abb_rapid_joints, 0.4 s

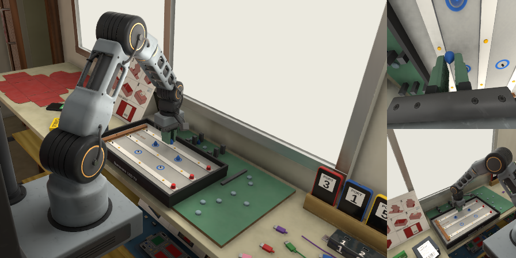R joints -20 32 107 0 41 110, 480 153 83, 0 0 -100, -100 -1 0, 13. Torso joints 538. Base. Camera -227 -667 698, 63 62 -47, 72 -69 6
MoveAbsJ [-20.0,31.9,106.5,-0.3,41.4,109.7], vmax, fine, tool0;
g_MoveTo 13.4;
Set_torso [537.9];
Set_base [0.0,0.0,0.0];

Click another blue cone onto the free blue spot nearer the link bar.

MoveAbsJ [-30.9,26.0,118.1,0.0,35.9,120.4], vmax, fine, tool0;
g_MoveTo 0.0;
Set_base [-0.1,0.0,0.0];
